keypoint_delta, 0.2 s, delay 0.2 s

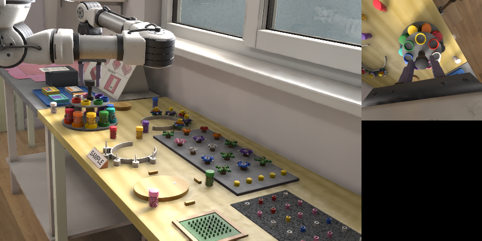R -279 350 1444, -1 100 0, -100 -1 -5, 40. Base. Camera 488, 2 31 95, 100 -5 0

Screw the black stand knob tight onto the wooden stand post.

R500500501493500523507500473 B500500500
